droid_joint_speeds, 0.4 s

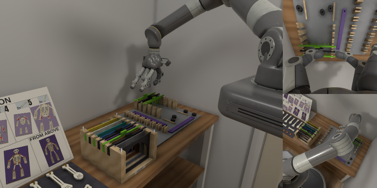R joints 36 58 44 84 -63 66 -97, 684 -84 176, -1 1 -100, -15 99 1, 32, tips 0 -29 158, 30 125 157, 0 26 160, -30 125 157. Torso joints 884. Base. Camera -159 740 559, 70 -62 -35, -65 -76 4

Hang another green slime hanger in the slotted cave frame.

[-0.04, 0.32, -0.11, -0.50, -0.05, 0.10, -0.34, 0.79, 0.000, 0.000, 0.000, 0.000, 0.000, 0.000, 0.000, 0.000, 0.000, 0.000, 0.000, 0.000, 0.002, 0.000, 0.000, 0.000]
